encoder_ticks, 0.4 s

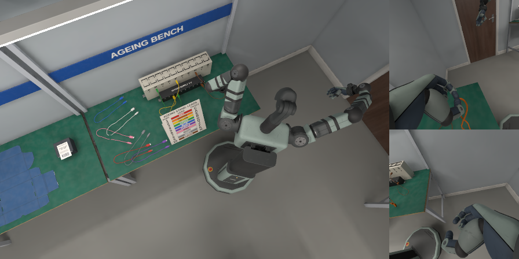R joints 140 49 -14 63 -35 -80 7, 448 -433 1145, -53 60 -60, 82 18 -54, 10, tips 14 23 91, 14 55 91, 6 37 62, -8 34 56. L joints 144 -4 -54 145 -77 -17 -48, 321 186 1108, -24 -38 -89, -86 51 1, 0, tips 15 -30 91, 17 -40 91, 6 -38 53, -8 -36 47. Torso joints 827. Base. Camera -414 322 2523, 30 4 -95, 22 -97 2
3640,2604,1892,2768,1646,1135,2127,10,14,23,91,14,55,91,6,37,62,-8,34,56,3686,2003,1439,3694,1172,1859,1496,0,15,-30,91,17,-40,91,6,-38,53,-8,-36,47,827,0,0,2048

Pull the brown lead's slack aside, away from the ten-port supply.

3640,2604,1893,2768,1646,1134,2127,10,14,22,91,14,55,91,6,36,62,-8,34,56,3685,2002,1440,3693,1173,1860,1497,0,15,-36,88,17,-35,87,6,-37,53,-8,-35,48,827,0,0,2048
